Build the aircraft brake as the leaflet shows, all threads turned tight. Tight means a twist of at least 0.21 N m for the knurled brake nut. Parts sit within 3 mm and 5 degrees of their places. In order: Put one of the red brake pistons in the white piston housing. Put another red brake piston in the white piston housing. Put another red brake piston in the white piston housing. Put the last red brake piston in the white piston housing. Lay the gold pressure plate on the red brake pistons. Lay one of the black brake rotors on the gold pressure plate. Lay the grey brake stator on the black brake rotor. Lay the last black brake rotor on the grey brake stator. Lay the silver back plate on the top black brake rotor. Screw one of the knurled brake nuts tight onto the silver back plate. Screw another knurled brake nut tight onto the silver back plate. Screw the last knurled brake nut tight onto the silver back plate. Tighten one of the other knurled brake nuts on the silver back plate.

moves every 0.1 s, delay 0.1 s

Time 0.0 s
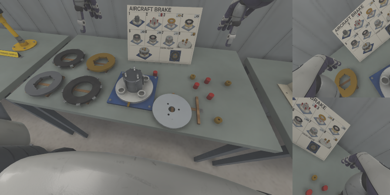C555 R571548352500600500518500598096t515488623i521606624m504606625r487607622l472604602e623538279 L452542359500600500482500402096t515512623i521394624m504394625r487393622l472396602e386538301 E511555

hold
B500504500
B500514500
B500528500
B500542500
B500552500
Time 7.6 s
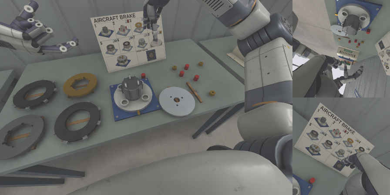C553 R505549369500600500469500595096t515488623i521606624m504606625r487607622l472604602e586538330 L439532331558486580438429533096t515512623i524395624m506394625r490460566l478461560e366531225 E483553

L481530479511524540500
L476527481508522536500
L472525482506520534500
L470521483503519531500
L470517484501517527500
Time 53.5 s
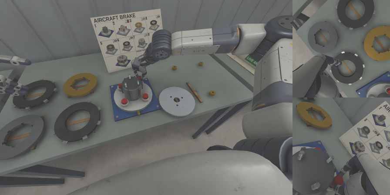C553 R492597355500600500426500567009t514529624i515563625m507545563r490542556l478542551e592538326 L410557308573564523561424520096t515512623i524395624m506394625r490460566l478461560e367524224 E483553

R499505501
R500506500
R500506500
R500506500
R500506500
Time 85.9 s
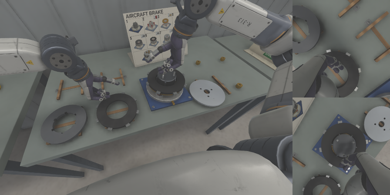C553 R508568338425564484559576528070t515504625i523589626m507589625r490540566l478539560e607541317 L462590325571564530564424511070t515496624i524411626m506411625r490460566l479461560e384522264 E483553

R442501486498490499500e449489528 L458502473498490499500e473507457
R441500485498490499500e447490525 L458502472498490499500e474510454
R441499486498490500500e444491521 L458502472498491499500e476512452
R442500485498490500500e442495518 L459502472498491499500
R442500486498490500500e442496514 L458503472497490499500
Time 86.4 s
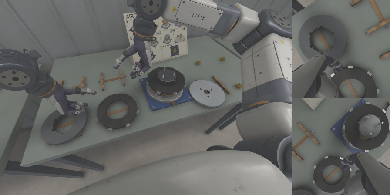C553 R479568330430565469555576535070t515504625i523589626m507589625r490540566l478539560e581536331 L441591311566563540559423524070t515496624i524411626m506411625r490460566l479461560e371526242 E483553

R442500486498490499500e440495510 L458502473498490499500
R441503486498490499500e439496506 L458503472498490499500
R441507485498489499500 L458503472498490499500
R444516486498490499500 L458503472498490499500
R449525488499490499500 L458502473498490499500
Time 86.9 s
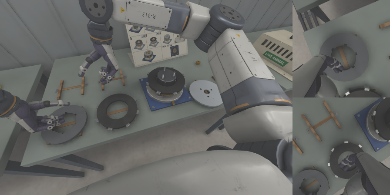C553 R451570322438565455550576541070t515504625i523589626m507589625r490540566l478539560e552535335 L421593297560564548552423536070t515496624i524411626m506411625r490460566l479461560e364537216 E483553

R454535489499491500500 L459502473498491499500
R459541490499492500500 L461502474498491499500
R465544492499493499500 L465503477498492500500
R469541493500493499500 L469503480498492500500
R479533495500495499500 L478505486
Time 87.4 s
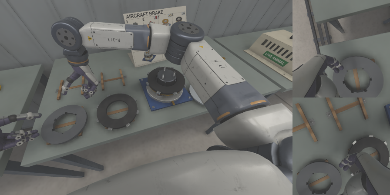C553 R431588316447565445545576547070t515504625i523589626m507589625r490540566l478539560e529543332 L402594285554564555545423545070t515496624i524411626m506411625r490460566l479461560e366552193 E483553

R489522497 L488507492499497500500
R497512500 L496506497500499500500
hold
hold
hold
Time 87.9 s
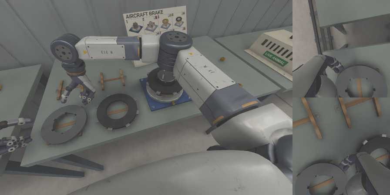C553 R426596315449565443543576548070t515504625i523589626m507589625r490540566l478539560e522549330 L397596282552564557543423548070t515496624i524411626m506411625r490460566l479461560e368556187 E483553

R500504499 L501504500
R500509499 L502509501
R499517498 L503518502
R499522497 L503523502
R499520497499500501500 L503521502
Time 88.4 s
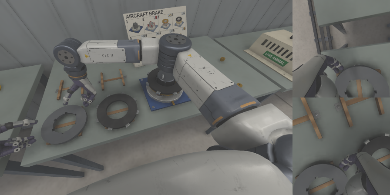C553 R426601314449565443543576548070t515504625i523589626m507589625r490540566l478539560e522550330 L398601282552564556543423548070t515496624i524411626m506411625r490460566l479461560e368556187 E483553

R499515498 L502515501
R499507499 L502507502
R499503497 L502502502
R497500496 L503500503
R496500495 L504500504
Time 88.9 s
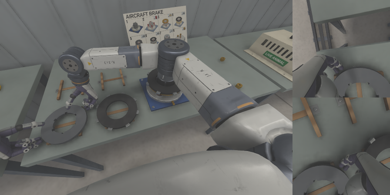C553 R426606313448564443543577548070t515504625i523589626m507589625r490540566l478539560e522554330 L399606283552564557543423548070t515496624i524411626m506411625r490460566l479461560e368555188 E483553

R493500493 L506500507
R492500492 L507500508
R492500491500500500500 L508500508
R492500491i500498500 L507501508
Ri500496501m499495501 L506501507i500504500
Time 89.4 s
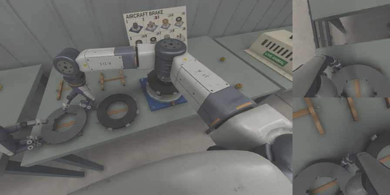C553 R423606311449565444544576548074t515504625i524594625m507594625r490540566l478539560e520553329 L401606286551566556544424549074t515496624i524407625m506407625r490460566l479461560e366553192 E483553

Ri500493501m499493501 Li500506501m500506501
Ri500491501m499491501 Li499508501m500508501
Ri500490501m500490501
Ri500490501m500489501 Li499509501m500509501
R495499492i500489501m500488501 L505498505i499510501m500510501
R495492492i499489501 L505492505i499511501m500511501
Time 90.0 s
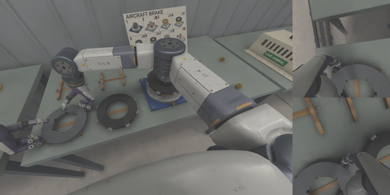C553 R423605311449566445545575549075t515504625i524594625m507594625r490540566l478539560e519553329 L401606286550567555544425550074t515496624i524406625m506407625r490460566l479461560e366552194 E483553

R502484495498500502500i499488500m499487500 L511483509503501498500
R515474500498502502500i499487500m499485500 L522474515503503498500i499513501m500513500
R527469503497503503500i499486501 L533469520503504498500i499514501m500514500
R533467506497504503500i499486501m500485500 L539467523502505498500i499515501m500515500
R534467507497504503500m500484500 L541467524502506498500i499516501m500516499
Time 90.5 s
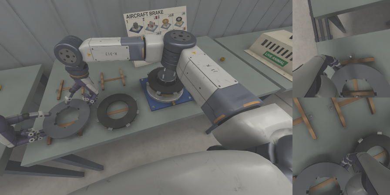C553 R432596315447567447547575547073t515504625i524592625m506593625r490540566l478539560e526548331 L408596290552567554546425548075t515496624i524406625m506405625r490460566l479461560e364548200 E483553

R533466507498504503500i499485500m500484499 L541467524503506498500i499516501m500517499e501468542
R533467506498504503500m499483499 L541467524503506498500i499517501m500517499e504466541
R533467505498504503500i499485500 L541466524503506497500m500518499e507467540
R534468506497504502500m500484499 L542467525503506497500i499518500e510469540
R534468507497504503500m500484500e537486500 L543468526503506497500m500518499e513470540
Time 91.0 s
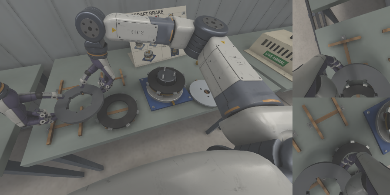C553 R451580322443567452551574544072t515504625i524591625m506591625r490540566l478539560e545541335 L425581299556567548550426545073t515496624i524408625m506408625r490460566l479461560e365533219 E483553

R535472507497504503500i499485501 L545471526503506497500i498518500m500518499e516471542
R537476508498505503500m500483500 L547475527503506497500m500518499e518473542
R539482509498505503500m500483499 L549481528503506496500i498517500e521476543
R540488510498505503500m500482499 L551487529504507496500m500518498e524480544
R541493511498504504500 L553492530504507496500i499517500e527483545
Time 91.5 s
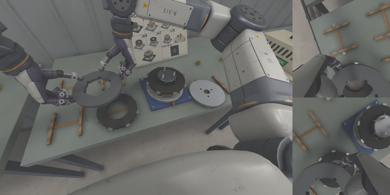C553 R472569330439567458555574538071t515504625i524590626m506591625r490540566l478539560e565535334 L444570310560568542555426540071t515496624i524410625m506410625r490460566l479461560e372519239 E483553

R541497512498504504500i499484500 L554495530503507496500e530486546
R541498511498505504500 L554497530503506496500i498517500
R541500511498505503500 L555499530503506496500i498517500
R541501511498505503500m499482499 L555500529503506496500
R540502512498504504500m499482498 L555500529503507496500
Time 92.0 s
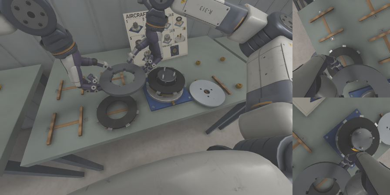C553 R495568340435567464559574533071t515504625i524590625m507591625r490540566l478539560e587537329 L465569322564568536558426534071t515496624i524410625m506410625r490460566l479461560e386512259 E483553

R540502512498505504500i498484499m499481498 L556500529503507496500i498518500e539498537
R540503513498505504500 L556501529503506496500e541500535
R539504512498505504500 L556502528503506495500e542502533
R539504513499504504500i499485500 L556502528503507495500
R539504513499504504500 L556502528503507495500
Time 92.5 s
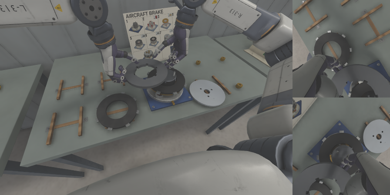C553 R519569349431567471561575526069t515504625i523588625m506589625r490540566l478539560e604542320 L487570334567568529562426528070t515496624i524410625m506410625r490460566l479461560e404511277 E483553

R538504513499505503500i499486500m501484499 L557502528502506496500
R536507512499505503500 L555505526502506496500m500517499
R530510510499504504500 L550508523502506495500
R519514506499502504500 L539512517
R504516501i499487501 L525513509
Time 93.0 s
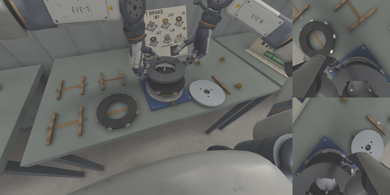C553 R540572357429567477563575520069t515504625i524588625m506588625r490540566l478539560e616545310 L507574346570568523564427523070t515496624i523411625m506411625r490460566l479461560e424515290 E483553

R493514498 L515511503i499517500
Rm500485500
L511501501
L512498501502501496500
Rm500484499
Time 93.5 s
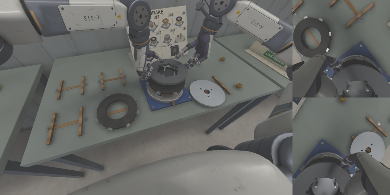C553 R543576358429567478564574520070t515504625i524590626m506590626r490540566l478539560e618547308 L510578347570567523564426522070t515496624i524411625m506411625r490460566l479461560e428518292 E483553

L511498501m501516499
hold
R489501495i499486500
R489502494501499506500 L511499500503501497500i498516500
R490505493 L512501499504502498500
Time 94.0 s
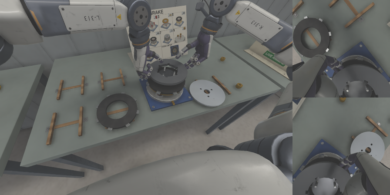C553 R543577358429567478564574520070t515504625i524590626m507590626r490540566l478539560e618547308 L510578347570568523564426522070t515496624i524411625m507411625r490460566l479461560e428518292 E483553

R490509494501499506500m500483498 L513505499
R490513495500499505500i498486499e504501495 L512510500m500516499
R489516496 L511514501
R489516496 L511515501
R489515496 L511513501m500515498
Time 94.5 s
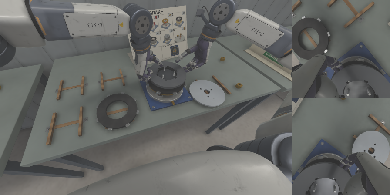C553 R543582357427566480562575521069t515504625i524588625m507589625r490540566l478539560e621548305 L510583346569569524566427520070t515496624i524411626m507411625r490460566l479461560e428519292 E483553

R489512496 L511510501
R489510495m500485499 L511508501
R489508495i499488501 L511507501
hold
Li498515500m500514499
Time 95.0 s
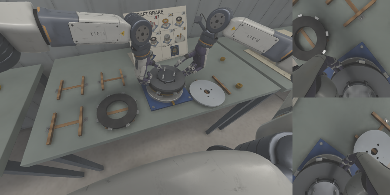C553 R543587357427566480562575521069t515504625i524588625m506588625r490540566l478539560e621549304 L510588347569569524566427520069t515496624i524412625m506412625r490460566l479461560e428521293 E483553

Rm500486500 Li498514500
Li498513500
Ri499489501 Lm500512499
R492502498i499489500m500487499 L509501500i498512500
R498502499 L504501499m500511499
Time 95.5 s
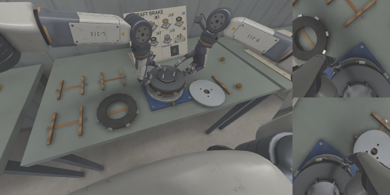C553 R543587358427566480562575521069t515504625i524588626m506588625r490540566l478539560e621549304 L509588347569569524566427520068t515496624i523413625m506413625r490460566l479461560e428521294 E483553

R505501501i499490500 L497499497i498511500e489497496
R512497503i499492500m500490499 L490496495i499509500m500509500e484495494
R512488502i499496500m499494499 L484489493i499505500m501505500
R507476500i500503500m499500500 L478484491i500501500m501500500
R494465496i501509500m500510501 L473479489i501491500m500491500
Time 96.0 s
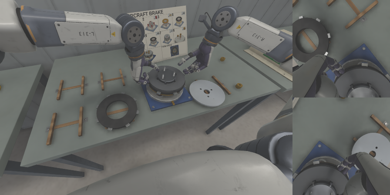C553 R547585359426563478559578522058t515504625i523579626m506577624r490540566l478539560e623550302 L505586344571566524563425518058t515496624i522422626m506422625r490460566l479461560e423520291 E483553

R483456493i501509500m501511501 L468475488i502489500m500489500
R476451489i501507500m501509500 L464472486
R474450487 L461471483
R469456485500501500500 L460470482500501500500
R462463483e479481519 L459470482i500499500
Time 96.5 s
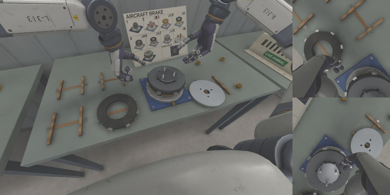C553 R538563354425563479559578521070t515504625i524589626m507589625r490540566l478539560e618545308 L488573337572565524563424518069t515496624i524411626m507411625r490460566l479461560e408515282 E483553

R455475480e478483519 L460471483499501500500
R451487478499500500500e475485520 L461471483
R452496478 L463473485
R455500479 L467476486500501500500e478495473
R466500484500501500500 L475481489
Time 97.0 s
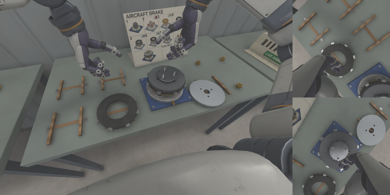C553 R516554344425563479560577520070t515504625i524589626m507589625r490540566l478539560e607537317 L469559329572565523563424518070t515496624i524411626m507411625r490460566l479461560e393511267 E483553

R477500489 L483487492
R489500495 L491493496
R496501498
hold
hold
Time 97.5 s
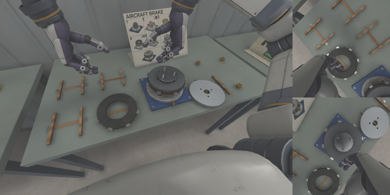C553 R508554339425563480560577520070t515504625i524589626m507589625r490540566l478539560e601535321 L463554326572565523563424517070t515496624i524411626m507411625r490460566l479461560e388510260 E483553

hold
B500498500
B500491500
R501500501 B500479500
B500465500
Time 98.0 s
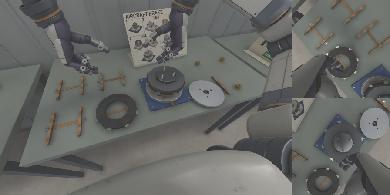C553 R508554339426564480560577520070t515504625i524589626m507589625r490540566l478539560e601535321 L463554326572565523563424517070t515496624i524411626m507411625r490460566l479461560e388510261 E483553

B500453500
B500444500
B500438500
B499437500
B499438500
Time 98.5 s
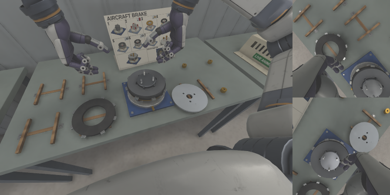C553 R508554340425563480560577520070t515504625i524589626m507589625r490540566l478539560e597535320 L463554326572565523563424517070t515496624i524411626m507411625r490460566l479461560e385510259 E483553

B500442500
B500449500
B500458500
B500469500
B500482500
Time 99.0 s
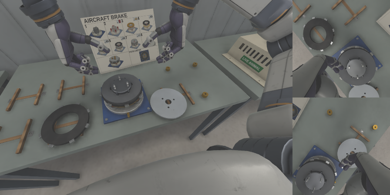C553 R508555339425563479560578520070t515504625i524589626m507589625r490540566l478539560e598535320 L463554326572566523563425517070t515496624i524411626m507411625r490460566l479461560e386510260 E483553

hold
hold
hold
hold
hold
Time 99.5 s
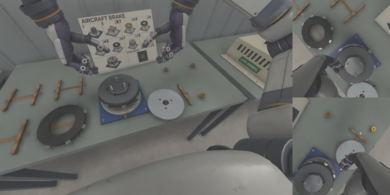C553 R508554340425563480560577520070t515504625i524589626m507589625r490540566l478539560e602535321 L463554326572565523563424517070t515496624i524411626m507411625r490460566l479461560e389510261 E483553

hold
hold
hold
hold
hold
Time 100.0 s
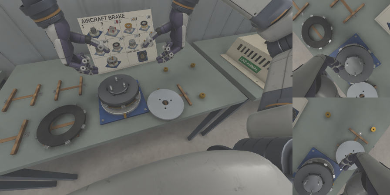C553 R508554340425563480560577520070t515504625i524589626m507589625r490540566l478539560e601535321 L463554326572565523563424517070t515496624i524411626m507411625r490460566l479461560e388510261 E483553

R498496499 L499498499
R493493497 L494497498
R479493490 L484502493
R465497484 L472511488
R452500478 L462519484
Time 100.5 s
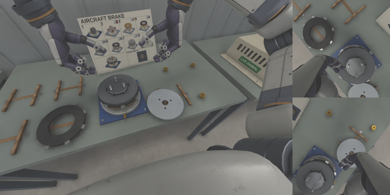C553 R503552337425563480560577520070t515504625i524589626m507589625r490540566l478539560e598534322 L459554324572566523563425517070t515496624i524411626m507411625r490460566l479461560e386511259 E483553

R447500476500501499500 L457522482500501499500
R445500475e454484515 L456523481e473521466
R446500475e452483512 L456524480499501500500e475521464
R446501475499501500500e451485510 L456524480e478522464
R446503475 L455525480e479525463
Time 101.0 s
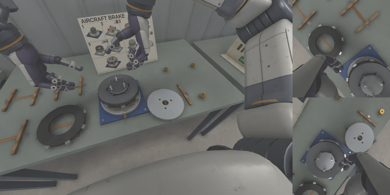C553 R478553325426564480561577519070t515504625i524589626m507589625r490540566l478539560e578527330 L439565315573565522563424517070t515496624i524411626m507411625r490460566l479461560e373521244 E483553

R448510476 L455525481500501500500e482525462
R450519477 L455524480e486523462
R456530480500501500500 L455524480
R461538482 L456524480
R465544484 L456525481499501500500
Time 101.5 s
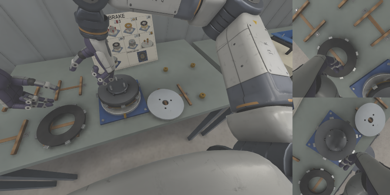C553 R454561314426564481562576518070t515504625i524589626m507589625r490540566l478539560e553524332 L417577305573565521563424516070t515496624i524411626m507411625r490460566l479461560e365533225 E483553

R468548485 L455524481
R469549486 L455524481
R470548486500501500500 L456523481
R471544487 L461522483
R475540489 L466520485500500500500
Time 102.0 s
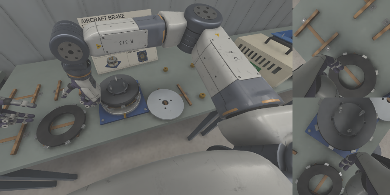C553 R438585306426564481562576517070t515504625i524589626m507589625r490540566l478539560e536534333 L395589295574565520563424516070t515496624i524411626m507411625r490460566l479461560e363544208 E483553

R483531492 L478517490
R492521496 L488513495
R498510499
L499502500
hold
